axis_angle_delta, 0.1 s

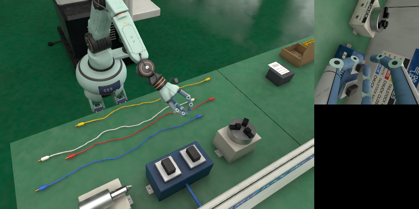R 623 175 232, 70 44 -56, 65 -7 75, 19, tips 0 -18 147, 15 9 147, -15 9 147. Base. Camera 1093 -252 951, -58 34 -74, 48 88 3

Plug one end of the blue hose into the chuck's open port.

position: 0.0 4.3 -3.5; rotation: 0.31 0.28 0.91 13.5; gripper: 1.9; thumb: 0.0 0.0 0.0; index: 0.0 0.0 0.0; middle: 0.0 0.0 0.0
base: 0.0 0.0 0.0
